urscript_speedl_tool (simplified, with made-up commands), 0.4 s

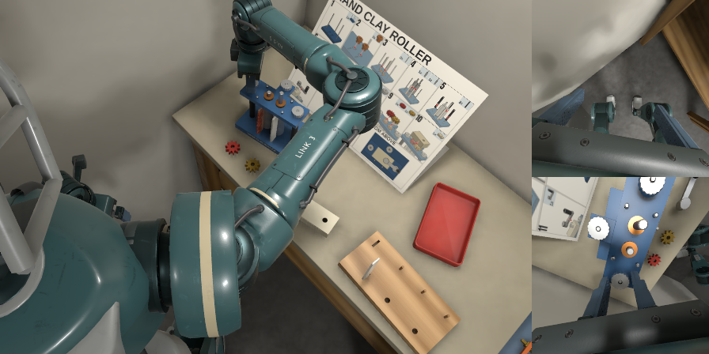R -7 820 657, 0 100 0, -13 0 -99, 34. L -349 960 378, 2 99 17, 99 1 -13, 110. Base. Camera 981, 3 89 45, 100 -3 0

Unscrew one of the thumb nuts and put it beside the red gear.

right: speedl(in_tool([0.000, 0.000, 0.000, 0.00, 0.00, 0.71]), a=5)
right: rq_move(202)
left: speedl(in_tool([0.000, 0.000, 0.000, 0.00, 0.00, 0.00]), a=5)
left: rq_move(0)
set_base([0.000, 0.000, 0.000])
